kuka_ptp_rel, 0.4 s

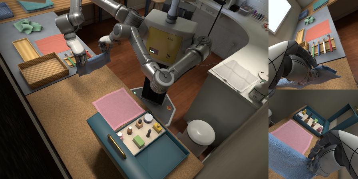R joints 112 108 -106 126 128 -53 -37, 474 -378 245, 1 0 -100, 42 91 0, 3, tips 17 44 134, 25 67 134, 7 60 136, -11 47 60. L joints 88 2 -59 115 70 -75 34, 309 -302 244, 0 0 -100, 8 100 0, 1, tips 19 -50 133, 26 -68 135, 6 -68 134, -11 -46 60. Torso joints 642. Base. Camera 1131 188 1016, -62 -20 -76, -43 90 11

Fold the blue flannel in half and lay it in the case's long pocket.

R: PTP_REL {A1 -0.14, A2 0.12, A3 -0.12, A4 -0.34, A5 0.32, A6 -0.06, A7 -0.63}
R: GRIP(0.4)
L: PTP_REL {A1 0.14, A2 -0.31, A3 -0.10, A4 -0.52, A5 0.04, A6 0.06, A7 -0.15}
L: GRIP(0.0)
SET_base({forward -15.0, left -1.5, turn_left 8.96})
